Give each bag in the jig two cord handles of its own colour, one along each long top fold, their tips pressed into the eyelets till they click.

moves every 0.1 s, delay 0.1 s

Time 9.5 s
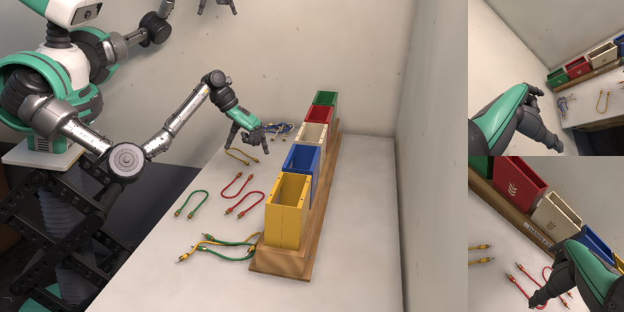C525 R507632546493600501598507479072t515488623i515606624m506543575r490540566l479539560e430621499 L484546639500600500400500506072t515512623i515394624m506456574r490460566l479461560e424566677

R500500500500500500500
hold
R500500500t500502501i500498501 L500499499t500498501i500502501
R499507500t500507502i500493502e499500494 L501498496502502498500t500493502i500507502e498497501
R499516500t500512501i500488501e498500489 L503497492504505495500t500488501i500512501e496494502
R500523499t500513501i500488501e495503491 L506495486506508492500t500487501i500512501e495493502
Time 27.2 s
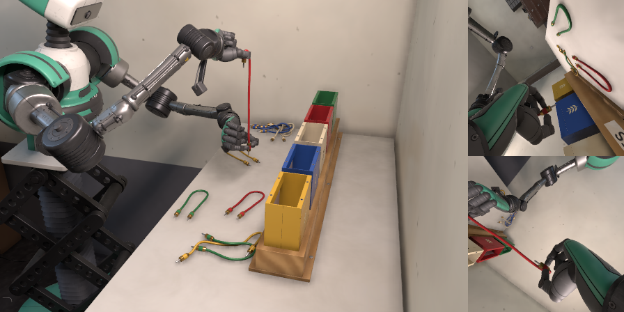C525 R507560536587518546451513586000t518535606i519556608m506545563r490543556l478542551e418588455 L511624534576505435565506576003t518467607i518440608m506457574r490460566l479461560e430626641

Lt500498500i500505500
Lt500500498i500503498r500500499l500500499
Lt501494496i501507495m500500497r500500497l500500498
Lt501488493i502511492l501500497
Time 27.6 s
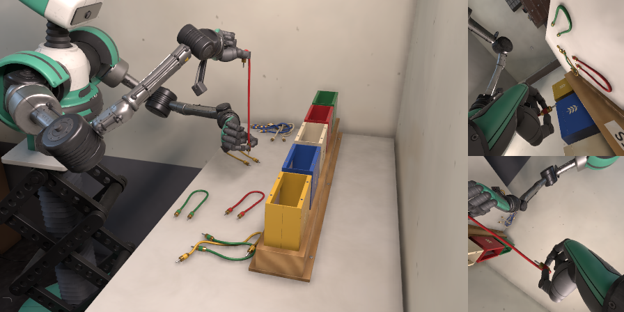C525 R507560536587518546451513586000t518535606i519556608m506545563r490543556l478542551e418588455 L511624534576505435565506576002t518467606i519444608m506457574r490460566l478461559e430626641

Lm500500497r500500497
Lt501487494i502512494m500500497r500500497l501499497
Lm500500497r500500497
Li502512494m500500497r500500497l500500498
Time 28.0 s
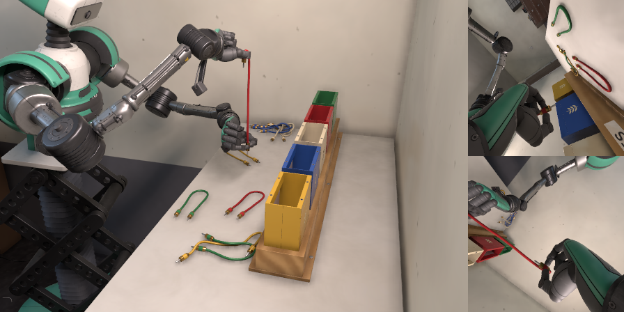C525 R507560536587518546451513586000t518535606i519556608m506545563r490543556l478542551e418588455 L511624534576505435565506576000t517464605i520445607m506457570r490460562l479460556e430626641

Li501512493m500500497r500500497l500500498
Lt502490496i501510495m500500497l500500498
Lt502494498i501507497m500500497r500499497l500499498
Lt501495499i501505498r500500498
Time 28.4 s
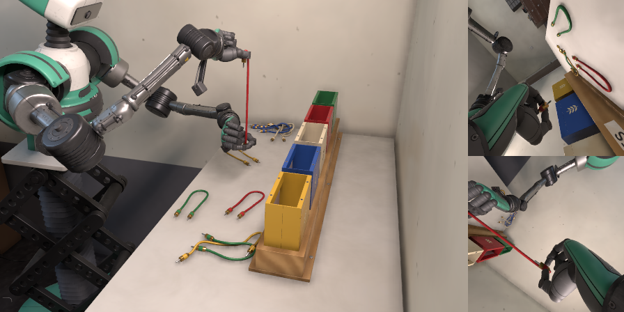C525 R507560536587518546451513586000t518535606i519556608m506545563r490543556l478542551e418588455 L511624534576505435565506576000t517460604i520450606m506456566r490460559l479460553e430626641

Lt501497499i500502498r500499500
Lt501504501i499495500m500500504r500500503l501502502
Lt500510502i498487501m500501506r500500504l501502504
Lt500511503i498487501m500500504r500500507l500501506
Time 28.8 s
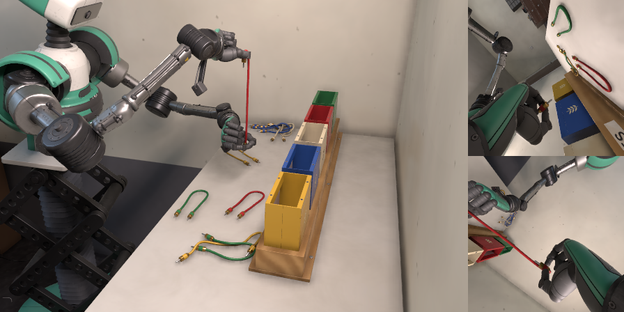C525 R507560535587518546451513586000t518535606i519556608m506545563r490543556l478542551e418588455 L511624534576505435565506576000t518461605i519447607m506457567r491460559l479460554e430626641

Li499489501m500501505
Lt500503500i499495500m500500503
Li500499500m500499504l500500501
Lr500500501
